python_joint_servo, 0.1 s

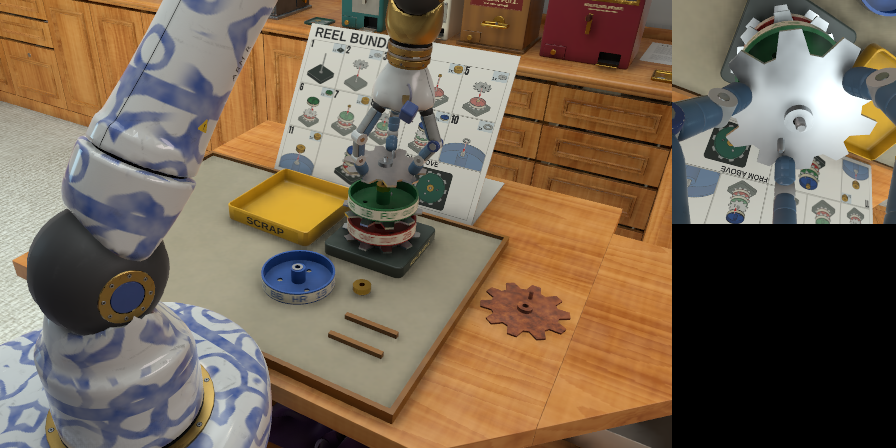R joints 13 31 17 87 -4 63 -91, 562 14 169, -1 8 -100, -8 99 8, 76, tips 0 -34 146, 46 26 147, -44 27 147. Torso joints 564. Base. Camera -165 -411 572, 69 50 -53, 59 -80 1
arm.servo_j([0.219, 0.539, 0.293, 1.527, -0.078, 1.099, -1.583])
arm.gripper.move(0.076)
arm.move_thumb(0.000, -0.034, 0.146)
arm.move_index(0.046, 0.026, 0.147)
arm.move_middle(-0.044, 0.027, 0.147)
torso.move(0.564)
base.move(0.000, 0.000, 0.000)

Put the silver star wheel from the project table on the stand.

arm.servo_j([0.191, 0.538, 0.279, 1.535, -0.111, 1.089, -1.551])
arm.gripper.move(0.061)
arm.move_thumb(0.000, -0.024, 0.143)
arm.move_index(0.032, 0.019, 0.146)
arm.move_middle(-0.028, 0.016, 0.144)
